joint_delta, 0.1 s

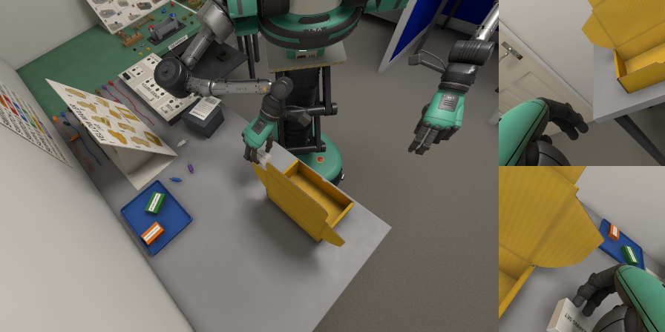R joints 63 50 -74 129 35 -116 118, 408 -189 908, 1 -1 -100, 63 -78 1, 33, tips 15 22 124, 24 71 125, 6 69 125, -10 43 56, -22 41 51. L joints 36 90 -39 132 67 -41 23, 439 241 966, 13 -6 -99, -88 46 -15, 60, tips 15 -9 124, 24 -84 125, 6 -84 125, -10 -40 66, -22 -39 60. Torso joints 268. Base. Camera 810 -163 1559, -49 -9 -87, 3 99 -12

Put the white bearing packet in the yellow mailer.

R628413388427579522558485t502515497i499490498m500495498r500500500l500500500 L500499500499500500500499t500500500i500500500m500500500r500500500l500500500 B500500500
